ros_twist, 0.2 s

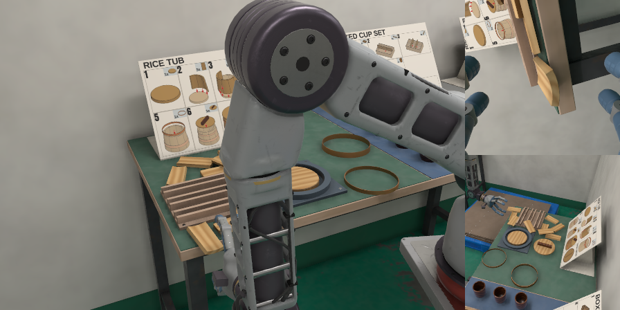R 732 -149 20, 23 -95 -23, 11 26 -96, 106, tips 18 -61 146, 18 61 147, -18 61 147, -18 -61 146. Camera 723 543 562, -1 -90 -44, -100 4 -5

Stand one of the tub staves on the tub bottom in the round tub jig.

twist: {linear: {x: -0.005, y: 0.002, z: -0.027}, angular: {x: -0.84, y: 0.25, z: 0.65}}
gripper: {position: 0.106}
thumb: {thumb_x: 0.000, thumb_y: 0.000, thumb_z: 0.000}
index: {index_x: 0.000, index_y: 0.000, index_z: 0.000}
middle: {middle_x: 0.000, middle_y: 0.000, middle_z: 0.000}
ring: {ring_x: 0.000, ring_y: 0.000, ring_z: 0.000}
